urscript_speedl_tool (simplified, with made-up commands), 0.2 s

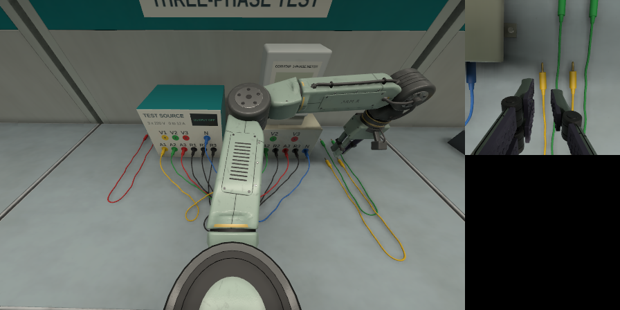R 394 391 406, -1 98 21, 100 0 3, 19. Base. Head 0 46. Camera 487, 0 72 70, 100 0 0

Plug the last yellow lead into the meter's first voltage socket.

speedl(in_tool([-0.001, 0.000, 0.005, 0.00, 0.00, 0.00]), a=5)
rq_move(220)
set_base([0.000, 0.000, 0.00])
set_head([0.00, 0.00])
